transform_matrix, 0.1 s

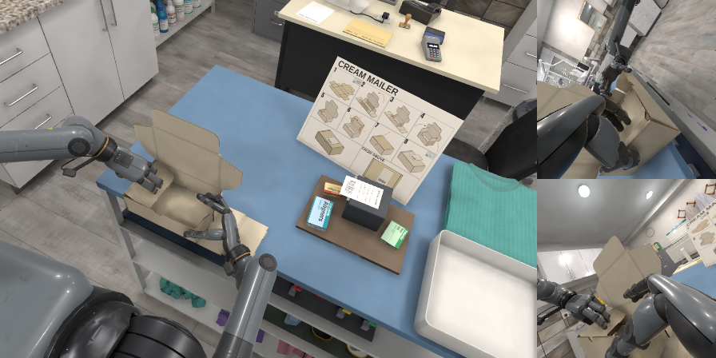R 487 -72 942, 7 99 -15, 92 -1 39, 86, tips 16 -6 124, 28 94 127, 6 98 125, -17 95 121. L 537 108 924, 33 -11 -94, 8 99 -9, 43, tips 16 -18 124, 26 -79 124, 6 -77 124, -13 -40 65. Base. Camera 15 -315 1767, 62 10 -78, 31 -94 12
right matrix: -0.384 0.921 0.067 0.487 0.161 -0.005 0.987 -0.072 0.909 0.390 -0.146 0.942; gripper: 0.086; thumb: 0.016 -0.006 0.124; index: 0.028 0.094 0.127; middle: 0.006 0.098 0.125; ring: -0.017 0.095 0.121
left matrix: -0.940 0.084 0.330 0.537 0.051 0.993 -0.109 0.108 -0.337 -0.085 -0.938 0.924; gripper: 0.043; thumb: 0.016 -0.018 0.124; index: 0.026 -0.079 0.124; middle: 0.006 -0.077 0.124; ring: -0.013 -0.040 0.065
base: 0.000 0.000 0.000

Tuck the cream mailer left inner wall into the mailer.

right matrix: -0.371 0.926 0.066 0.487 0.157 -0.007 0.987 -0.072 0.915 0.377 -0.143 0.940; index: 0.029 0.099 0.125; ring: -0.017 0.094 0.121
left matrix: -0.935 0.080 0.346 0.537 0.100 0.994 0.040 0.107 -0.341 0.072 -0.937 0.911; gripper: 0.032; thumb: 0.017 -0.027 0.122; index: 0.026 -0.073 0.124; middle: 0.006 -0.074 0.124; ring: -0.013 -0.040 0.062
